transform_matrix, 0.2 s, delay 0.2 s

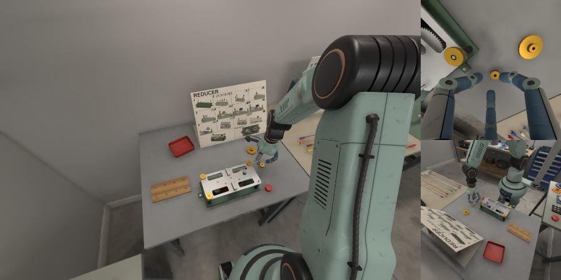R 433 -121 71, 0 0 -100, 50 -86 0, 35, tips 0 -25 146, 22 13 146, -22 13 146. Base. Camera 46 197 715, 64 -11 -76, -17 -99 0
matrix: 0.865 0.502 -0.001 0.433 0.502 -0.865 0.004 -0.121 0.001 -0.003 -1.000 0.071; gripper: 0.035; thumb: 0.000 -0.025 0.146; index: 0.022 0.013 0.146; middle: -0.022 0.013 0.146
base: 0.000 0.000 0.000

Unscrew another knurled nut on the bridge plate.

matrix: 0.963 -0.269 -0.004 0.425 -0.269 -0.963 0.004 -0.089 -0.005 -0.003 -1.000 0.105; thumb: 0.000 -0.026 0.146; middle: -0.022 0.013 0.147
